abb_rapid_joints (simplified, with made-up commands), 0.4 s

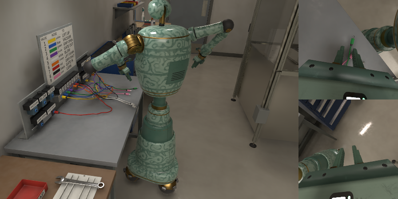R joints 64 145 -120 138 85 -14 -14, 105 -482 153, 49 0 -87, 1 -100 0, 26. L joints 45 51 -73 131 86 -78 -2, 280 99 98, -6 -46 -89, -99 12 0, 26. Torso joints 422. Base. Camera -1145 1042 827, 68 -56 -47, -61 -79 5
T_ROB_R: MoveAbsJ [64.1,145.2,-120.0,137.8,85.3,-13.6,-13.5], v10, fine, tool0;
T_ROB_R: g_MoveTo 25.6;
T_ROB_L: MoveAbsJ [44.6,50.9,-73.3,130.7,86.0,-78.3,-2.3], v10, fine, tool0;
T_ROB_L: g_MoveTo 25.5;
Set_torso [421.6];
Set_base [0.0,0.0,0.0];

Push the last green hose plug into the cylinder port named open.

T_ROB_R: MoveAbsJ [64.1,145.2,-120.1,137.7,85.3,-13.5,-13.6], v10, fine, tool0;
T_ROB_L: MoveAbsJ [38.4,46.3,-75.8,126.6,78.8,-73.1,-8.5], v150, fine, tool0;
